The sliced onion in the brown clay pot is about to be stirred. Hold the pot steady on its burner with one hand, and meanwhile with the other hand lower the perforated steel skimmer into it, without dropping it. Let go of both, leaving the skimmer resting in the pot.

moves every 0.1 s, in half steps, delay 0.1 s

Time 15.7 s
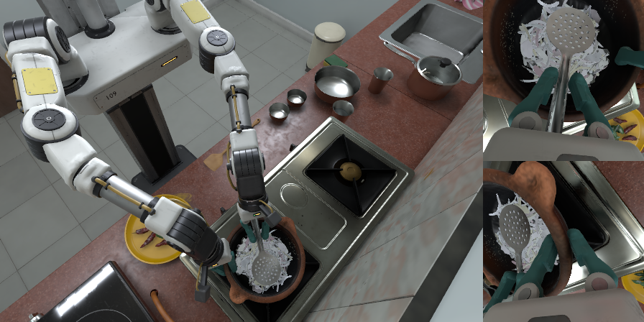C559 R494671274537591481409532474009e410605326 L512667292515581444403500475014e485612397

hold
hold
hold
hold
hold
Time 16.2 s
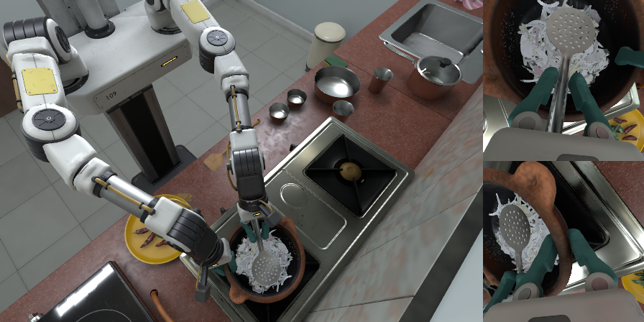C559 R494671274537591481409532474009e410605326 L512667292515581444403500475014e485612397

hold
hold
hold
hold
hold
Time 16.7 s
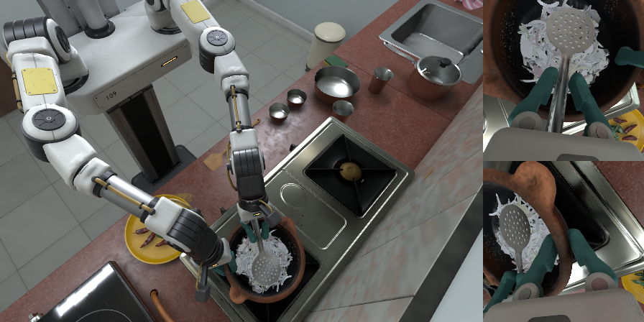C559 R494671274537591481409532474009e410605326 L512667292515581444403500475014e485612397

hold
hold
hold
hold
hold
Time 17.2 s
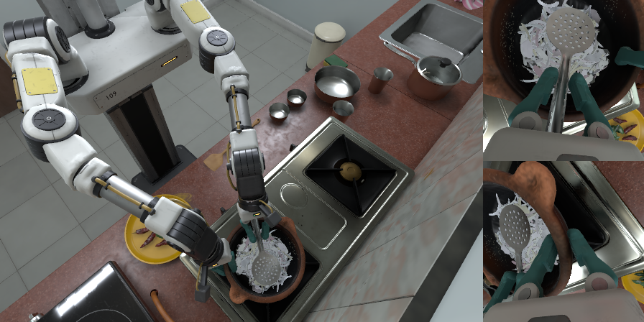C559 R494671274537591481409532474009e410605326 L512667292515581444403500475014e485612397

hold
hold
hold
hold
hold
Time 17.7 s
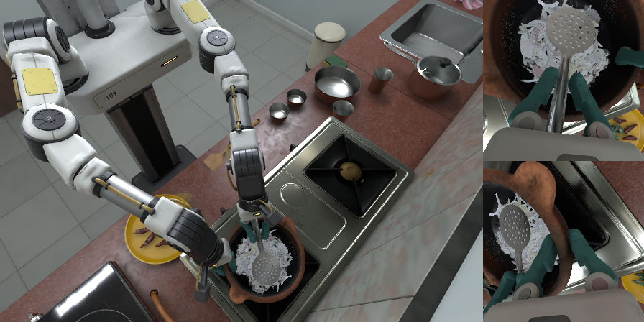C559 R494671274537591481409532474009e410605326 L512667292515581444403500475014e485612397

hold
hold
hold
hold
hold
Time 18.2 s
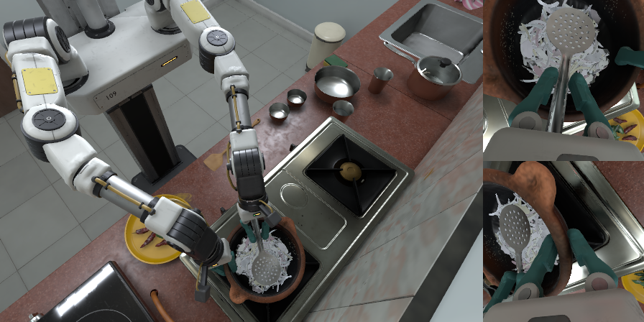C559 R494671274537591481409532474009e410605326 L512667292515581444403500475014e485612397

hold
hold
hold
hold
hold
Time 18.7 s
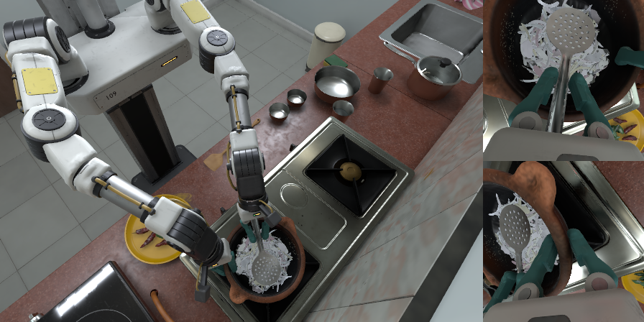C559 R494671274537591481409532474009e410605326 L512667292515581444403500475014e485612397

hold
hold
hold
hold
hold
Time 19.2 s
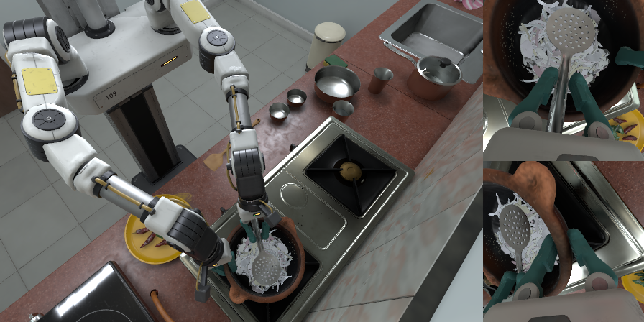C559 R494671274537591481409532474009e410605326 L512667292515581444403500475014e485612397

hold
hold
hold
hold
hold
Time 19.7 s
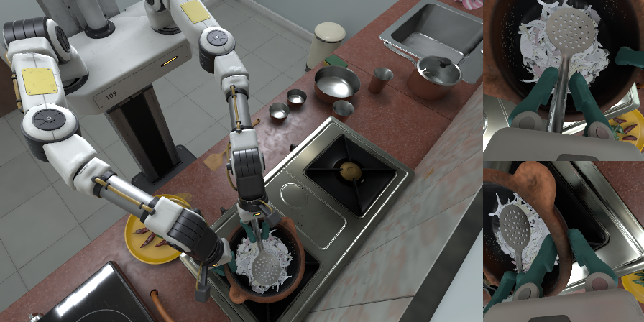C559 R494671274537591481409532474009e410605326 L512667292515581444403500475014e485612397

hold
hold
hold
hold
hold
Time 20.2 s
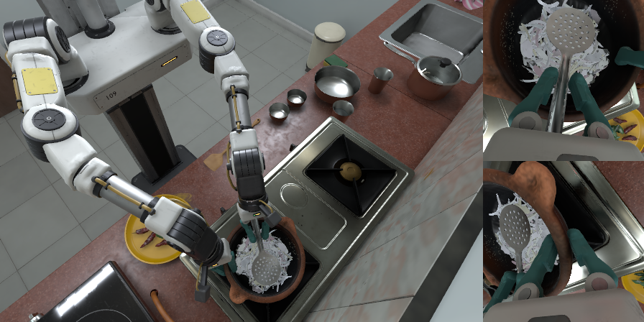C559 R494671274537591481409532474009e410605326 L512667292515581444403500475014e485612397

hold
hold
hold
hold
hold
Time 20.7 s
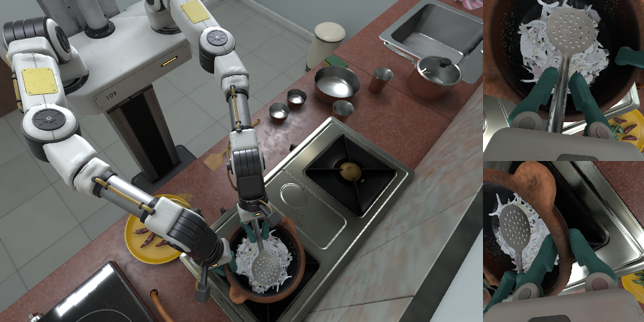C559 R494671274537591481409532474009e410605326 L512667292515581444403500475014e485612397

hold
hold
hold
hold
hold
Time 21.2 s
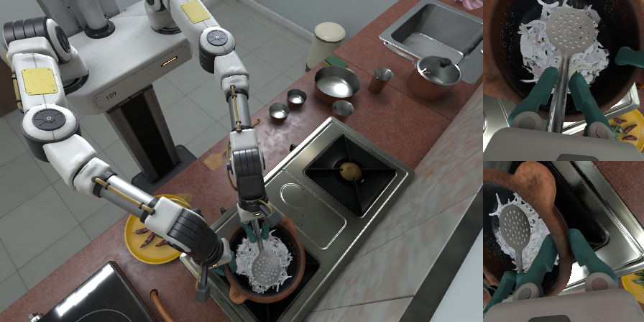C559 R494671274537591481409532474009e410605326 L512667292515581444403500475014e485612397

hold
hold
hold
hold
hold
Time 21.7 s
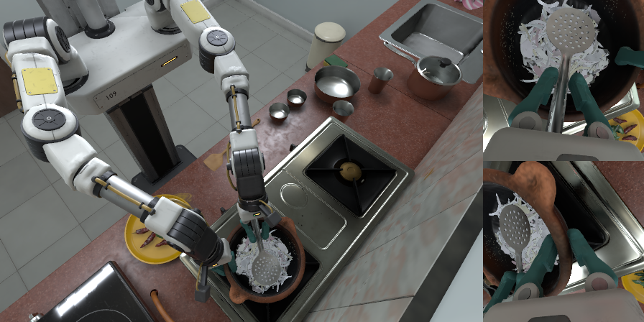C559 R494671274537591481409532474009e410605326 L512667292515581444403500475014e485612397

hold
L499498504500500500518
hold
hold
hold
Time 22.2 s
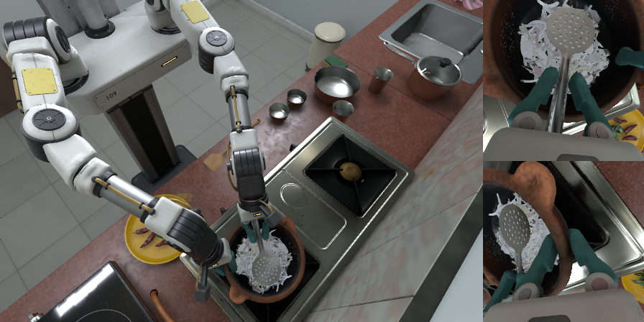C559 R494671274537591481409532474009e410605326 L512667291515581444403500475031e484612396

R498498503500500500527
L496484509
L495468514
L495442525
R499496504 L493418539
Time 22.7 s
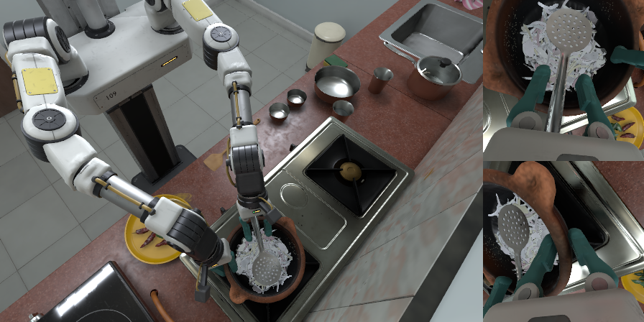C559 R494671274537591481409531474021e410605326 L511663293515581444403500475032e487611398

R495488507 L492406558
R492476509 L494404571
R481456514 L494408579e552462570
R471438517 L494414576
R458428522 L494430561
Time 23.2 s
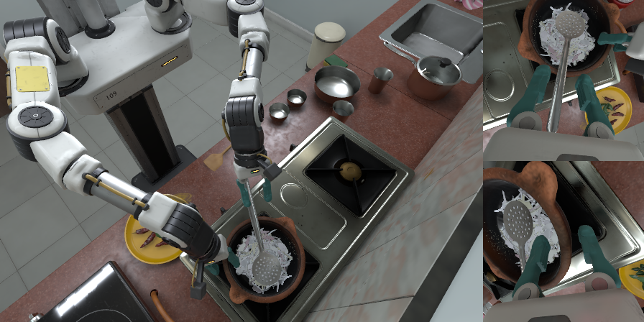C559 R491664276537591480409532474036e404599324 L510639310515581443403500474032e505598418

R450426526501500498500 L495450545
R446428529 L496470527
R446436529
R457448524
R469464517 L499498502
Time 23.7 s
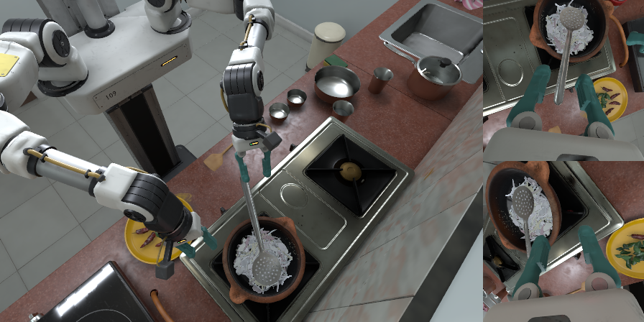C559 R479648282538590480409532474036e390587322 L509632316515581444403500475032e508595424

R482480512
R493490507
hold
hold
hold
hold
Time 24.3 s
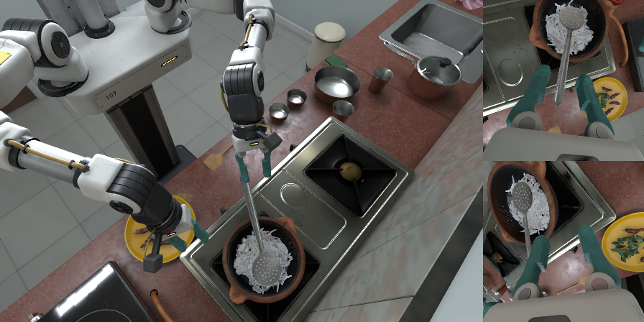C559 R476645283538591481409532474036e385583322 L509632315515581444403500475032e508595423

hold
L499496504
hold
L499498504
hold
